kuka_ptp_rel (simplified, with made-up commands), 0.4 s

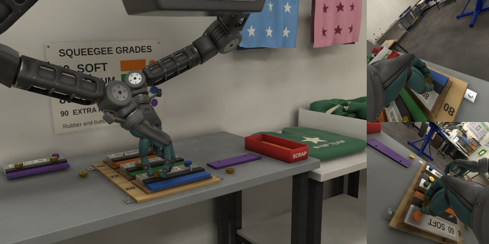R joints 51 22 -98 86 91 -75 -108, 281 -35 903, 0 1 -100, -98 18 0, 20, tips 16 28 125, 24 63 126, 6 63 126, -10 40 66. L joints 33 50 -109 124 47 -40 -49, 60 87 903, 1 0 -100, 61 79 1, 17, tips 15 -31 124, 24 -61 125, 6 -63 125, -10 -43 56. Torso joints 576. Base. Camera -773 578 1236, 80 -56 -21, -58 -82 -3

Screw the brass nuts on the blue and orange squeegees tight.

R: PTP_REL {A1 -2.03, A2 5.27, A3 2.32, A4 3.83, A5 0.42, A6 8.68, A7 11.75}
R: GRIP(2.4)
R: SET_thumb({thumb_x 1.0, thumb_y 7.4, thumb_z -2.0})
R: SET_index({index_x -0.6, index_y -6.5, index_z -2.2})
R: SET_middle({middle_x 0.0, middle_y -5.5, middle_z -2.0})
R: SET_ring({ring_x 0.1, ring_y -0.5, ring_z -5.1})
L: PTP_REL {A1 -10.03, A2 5.34, A3 6.77, A4 2.02, A5 -14.59, A6 5.73, A7 17.56}
L: GRIP(23.2)
L: SET_thumb({thumb_x 2.2, thumb_y 14.8, thumb_z 2.9})
L: SET_index({index_x 0.4, index_y -7.3, index_z 1.4})
L: SET_middle({middle_x -0.3, middle_y -8.9, middle_z 2.3})
